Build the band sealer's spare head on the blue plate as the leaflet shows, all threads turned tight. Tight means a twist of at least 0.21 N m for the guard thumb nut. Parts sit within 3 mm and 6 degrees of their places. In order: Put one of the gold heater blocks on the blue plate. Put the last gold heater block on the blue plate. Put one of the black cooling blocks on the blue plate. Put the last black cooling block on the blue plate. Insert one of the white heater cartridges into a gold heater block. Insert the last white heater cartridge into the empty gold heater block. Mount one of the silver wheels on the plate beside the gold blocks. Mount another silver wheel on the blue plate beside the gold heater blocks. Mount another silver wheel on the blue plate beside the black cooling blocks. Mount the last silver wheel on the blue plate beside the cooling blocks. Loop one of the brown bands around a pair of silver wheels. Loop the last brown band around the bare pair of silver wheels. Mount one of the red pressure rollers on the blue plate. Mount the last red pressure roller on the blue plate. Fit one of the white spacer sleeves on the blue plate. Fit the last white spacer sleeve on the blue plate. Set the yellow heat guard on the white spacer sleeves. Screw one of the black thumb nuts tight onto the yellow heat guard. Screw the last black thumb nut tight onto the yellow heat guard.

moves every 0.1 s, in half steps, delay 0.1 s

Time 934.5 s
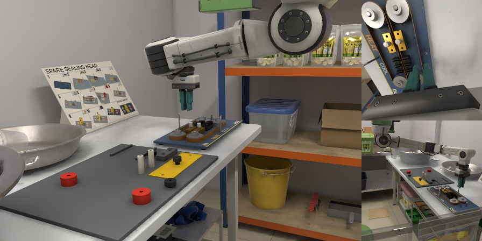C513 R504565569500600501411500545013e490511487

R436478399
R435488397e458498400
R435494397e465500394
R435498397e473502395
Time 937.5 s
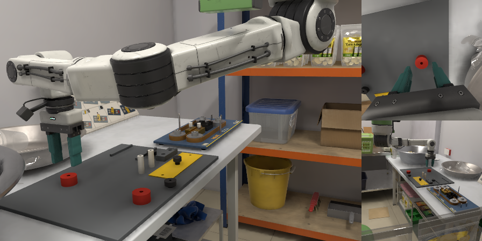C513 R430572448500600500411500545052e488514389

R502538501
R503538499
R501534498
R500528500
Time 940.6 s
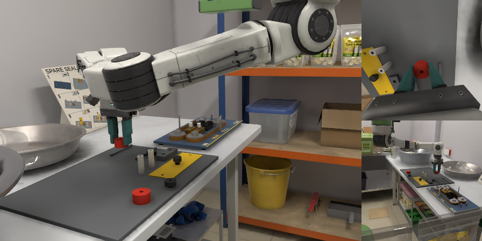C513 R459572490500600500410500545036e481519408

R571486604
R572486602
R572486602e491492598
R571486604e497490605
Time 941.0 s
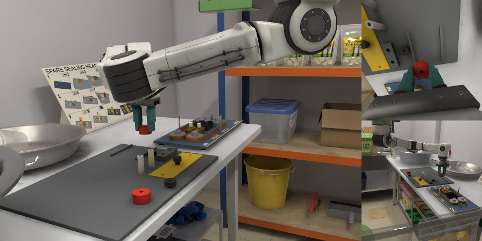C513 R474569513500600500410500545036e477518428

R571486604e504492608
R572488602e511494607
R572490602e519490610
R573490605e527490611
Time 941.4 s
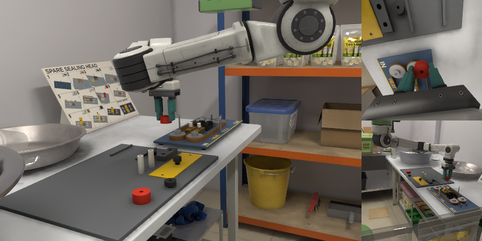C513 R489567535500600500411500545036e477516451

R573490605e535492608
R571492604e543488609
R571494604e551486606
R571496604e559486603
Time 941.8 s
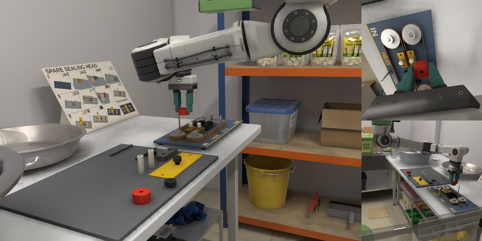C513 R505565558500600499411500545036e484514476

R571498604e568486601
R571502604e578488598
R572506602e588490594
R566514595e592488585
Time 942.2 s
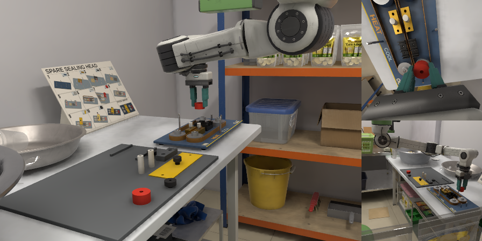C513 R520565581500600499411500545036e499511499

R557522585
R535532556
R517536527
R501526507
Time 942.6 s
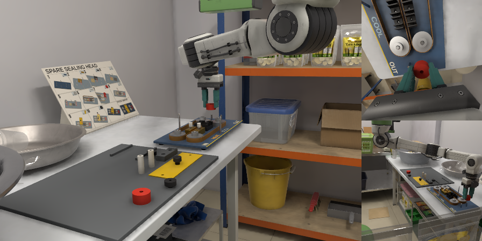C513 R531571596500600500410500545036e518510515

hold
hold
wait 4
R500500500
R500504500
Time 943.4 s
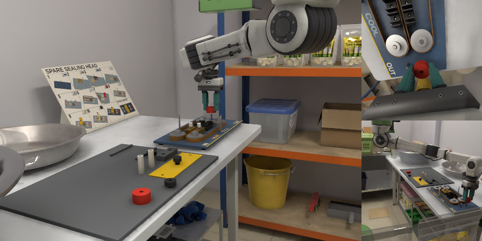C513 R531573597500600500411500545036e520511515

R502506501
R502508501
R501510498
R501512498
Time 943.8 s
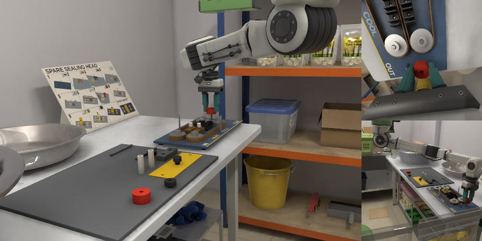C513 R531575597500600500411500545036e520512515

R500510500
R500512500
R500510500
R500510500
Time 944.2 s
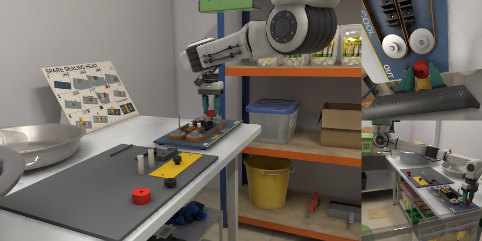C513 R531577597500600500411500545036e520513515

R500510500
R500510500
R500510500
R500510500
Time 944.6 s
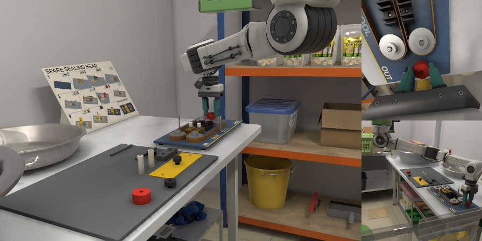C513 R531580597500600500411500545036e521514515

R500510500
R501510498
R501508498
R500502500
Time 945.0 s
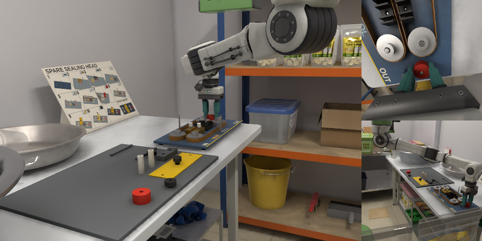C513 R531582597500600500411500545036e521516515

hold
hold
R500500500500500500512
hold
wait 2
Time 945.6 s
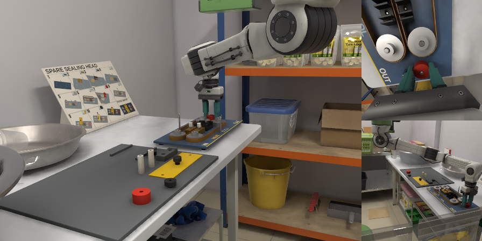C513 R531582597500600500411500545039e522516515

hold
hold
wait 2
R499480497
R497460492
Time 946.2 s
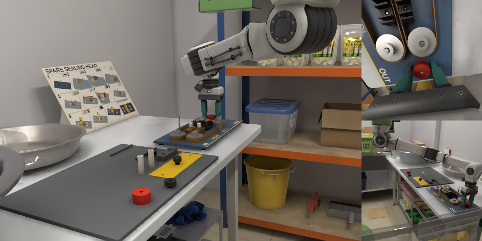C513 R531582597500600500411500545048e522516515

R488454462
R480460429e414494442
R470470402
R466480390498500499504
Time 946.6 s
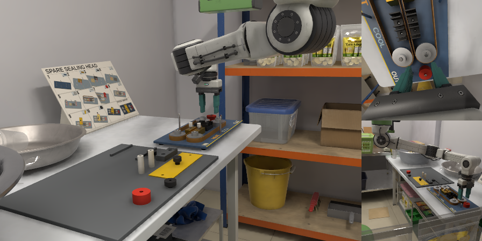C513 R528573586500600501411499545048e511514508

R463488382
R464490380e425516401
R466492381e433510398
R466494381e440508394
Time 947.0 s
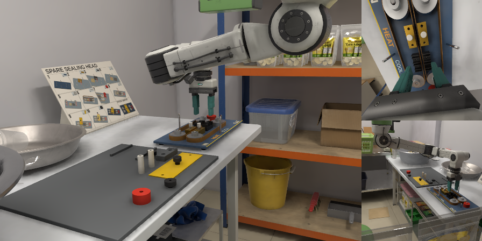C513 R520570562500600501411500545052e492517488

R464496380e450510392
R464496380e458510389
R465496383
R465496383
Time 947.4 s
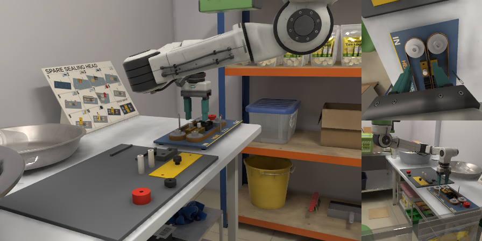C513 R513569536500600500411500545052e481519464

R464498380
R464498380e489502372
R465498383e497496373
R465498383e508498369
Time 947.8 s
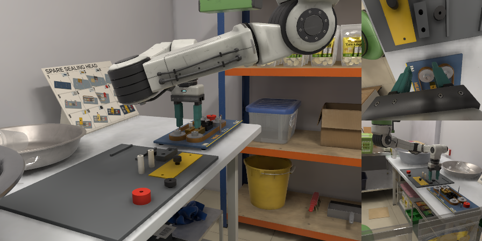C513 R506568511500600500411500545052e477521437

R464500380e520500365
R465498383e530496367
R465500383e541492367
R465500383
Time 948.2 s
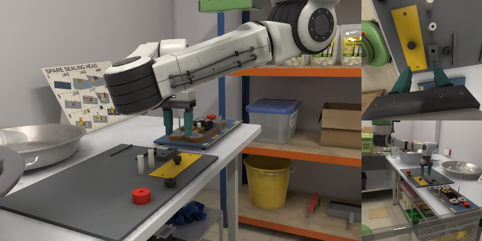C513 R498568485500600500411500545052e481521408

R465500383
R464500385
R464500385
R464500385e587484398
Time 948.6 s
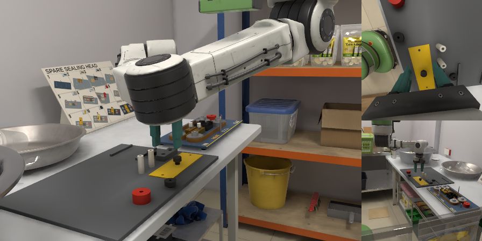C513 R491569460500600500411500545052e496519381

R465502383e590480410
R466504386e590484421
R467506393e584488436
R471506403e573490451
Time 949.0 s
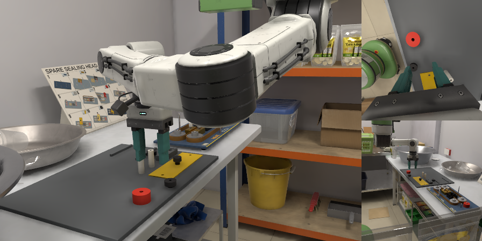C513 R483569435500600500411500545052e515516361

R478512428e553496468
R486516457e531504483
R493512482e515504491
Re503500497
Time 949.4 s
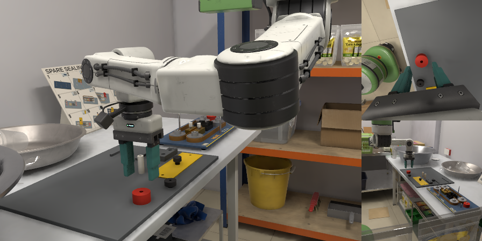C513 R479572421500600500411500545052e527515354

hold
hold
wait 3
R500514500
R500530500
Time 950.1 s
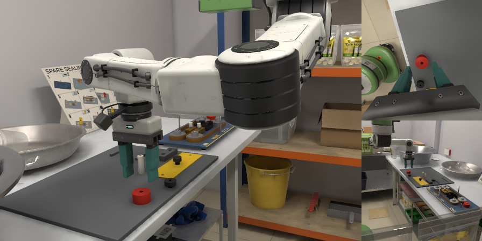C513 R479572421500600500411500545052e527515354

R500538500
R498538499
R500534500
R501528498
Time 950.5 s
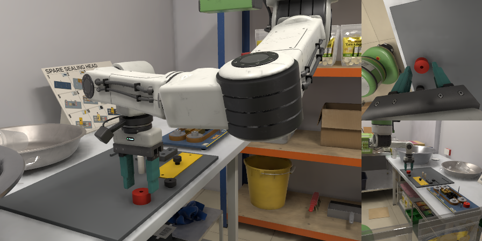C513 R479580421500600500411500545052e528519355

R500516500
hold
hold
R500498500502500501477
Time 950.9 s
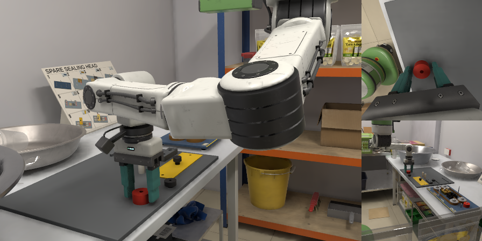C513 R479584421500600500411500545052e529522355

hold
R502500501500500500500
hold
hold
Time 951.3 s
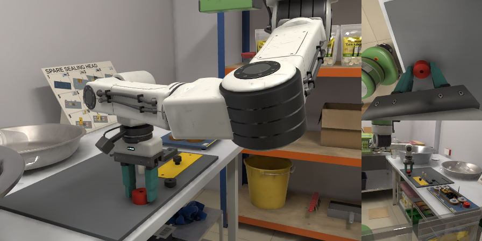C513 R479584421500600500411500545040e529522355

hold
hold
hold
R504480510
R511462526500498500500
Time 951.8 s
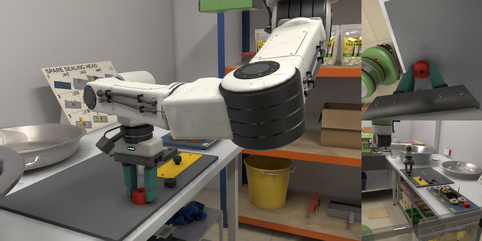C513 R479583421500600500410500545039e529522355

R523460560500488500500
R533468592500480500500e434502537
R540476610500474500500e418510556
R544480616500470500500
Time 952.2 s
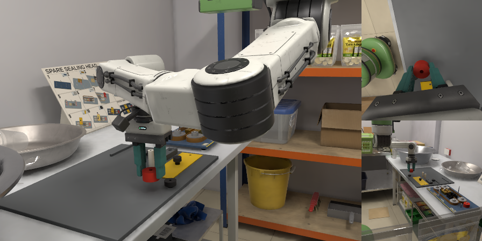C513 R485575436500600500406500535039e520521359

R545486619500468500500e405512586
R543488618500468500500e400490597
R543488618501468498500e408496609
R545488619501468498500e414492622
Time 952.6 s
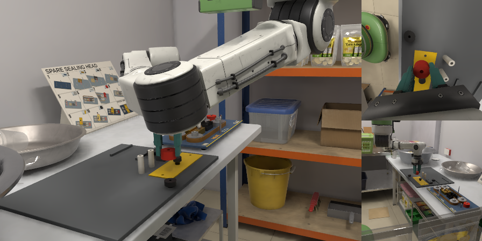C513 R494572462500600499401500512039e500522377

R545490619502468501500e421482630
R545492619502468501500e437494634
R544492621501468498500e453510641
R544494621501470498500e467508645
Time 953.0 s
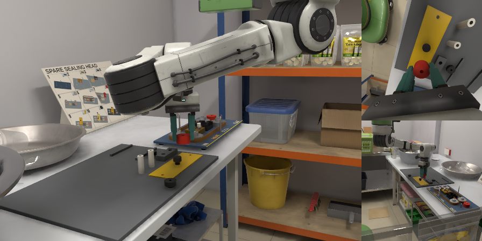C513 R503570488500600500401500489039e482520405

R545494619502470501500e474480643
R543492618501468503500e486476642
R543492618502468501500e503492638
R545494619501470498500e516502633
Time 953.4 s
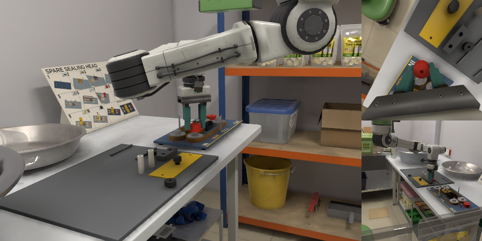C513 R513569514500600499406499466039e476518437

R545496619500470500500e522496627
R543496620502472501500e533494622
R543496620502480501500e542496617
R543498620502490501500e548492612
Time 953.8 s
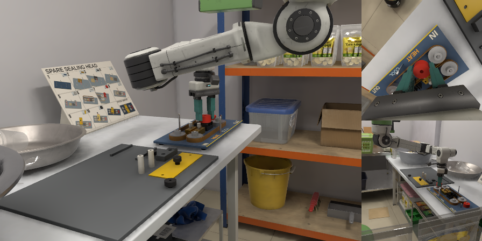C513 R522568540500600499415500447039e481517466

R543498620e554484608
R543498620e563484603
R543500620e572486598
R541502619e580480594
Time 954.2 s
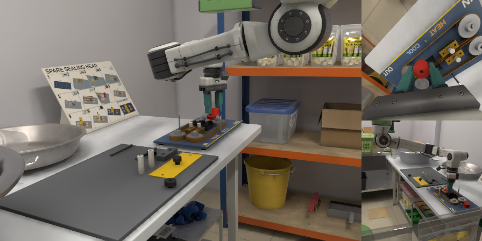C513 R532568566500600499417500445039e493515490

R537504613
R533508601
R522518570
R510524539
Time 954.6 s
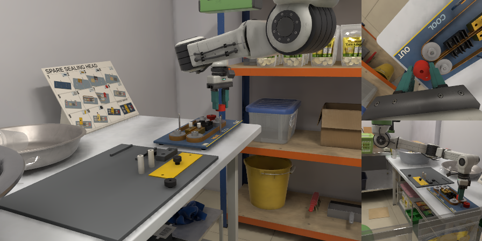C513 R540570589500600499417500445039e512512510

R498518514
R497506503
hold
hold
hold
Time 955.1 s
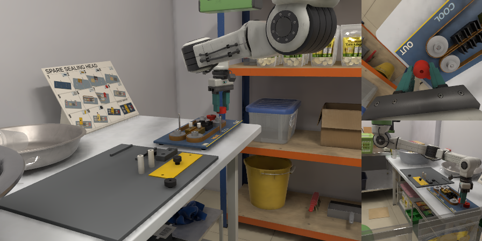C513 R541573592500600500417500445039e517513513

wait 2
R500502500
R500504500
R500506500
R500508500
R500510500
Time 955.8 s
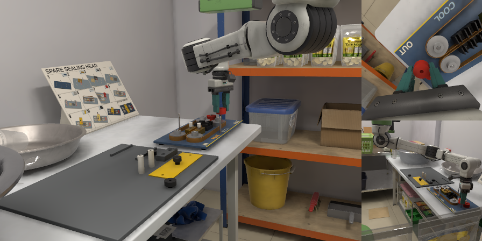C513 R541574592500600500417500445039e517513513

R500510500
R500510500
R500510500
R500510500
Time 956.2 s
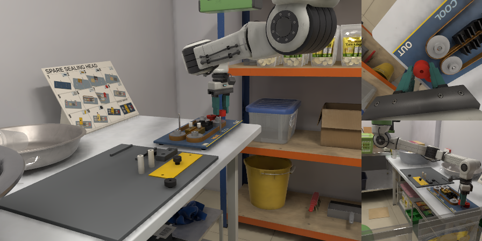C513 R540576592500600500417500445039e518514513

R500510500
R500510500
R500510500
R500510500
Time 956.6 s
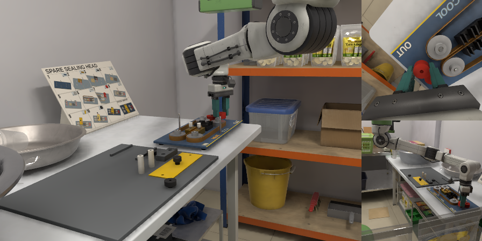C513 R540579592500600500417500445039e518516513

R500510500
R500510500
R500510500
R500508500
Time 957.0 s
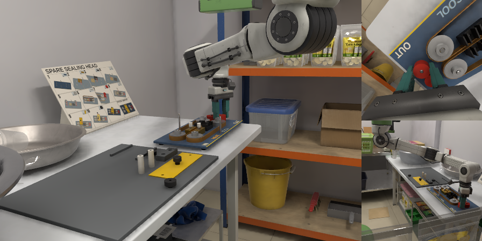C513 R540581592500600500417500445039e519517513

hold
hold
R501502498500500500510
R501502498500500500505
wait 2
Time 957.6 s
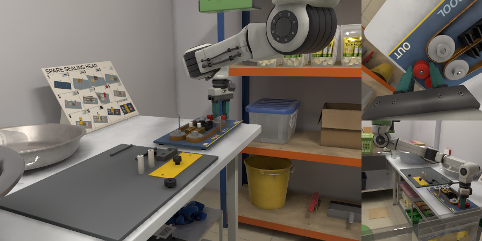C513 R540582592500600500417500445039e519518513

R500500500
hold
hold
hold
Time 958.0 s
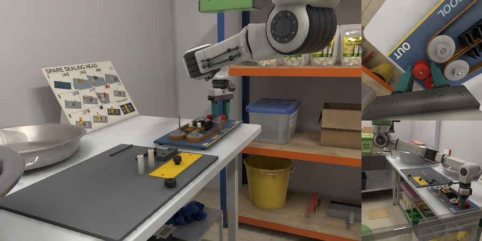C513 R540582592500600500417500445044e519518513

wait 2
R501478498
R497456492
R480448465
R463456432
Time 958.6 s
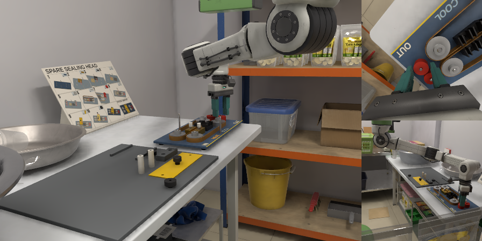C513 R540576591500600500417500445044e517516513

R452466408
R447474395500500500484e410504414
R443480389e414502405
R441484388498500499500e424508398
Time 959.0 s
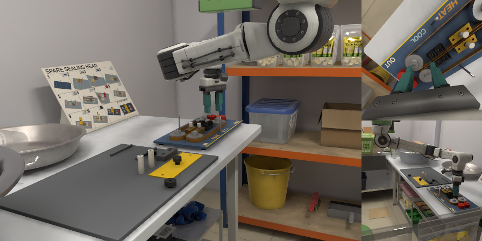C513 R529569571499600501417500445044e499516497

R442488386e433510396
R442488386e441506393
R442488386e451508390
R441490388e459506387
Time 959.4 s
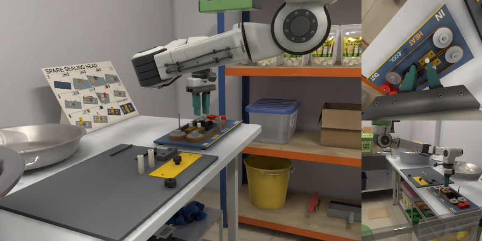C513 R517566547500600501417500445028e485517475

R441492388e466504381
R444492387e469482378
R444492387e475468374
R441492388e487478371
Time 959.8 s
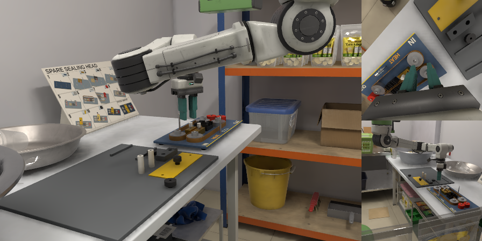C513 R505565522500600501417500445028e477517449

R441494388e501490374
R443494389e511494372
R443496389e521494374
R445496390e529492380
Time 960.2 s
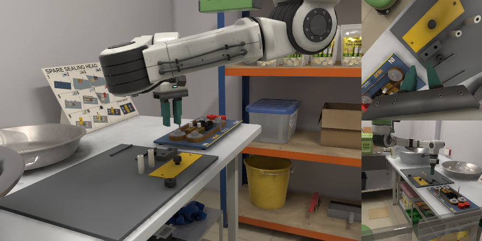C513 R492563498500600501417500445028e477514421

R446500397
R450504407
R464510431
R479514457
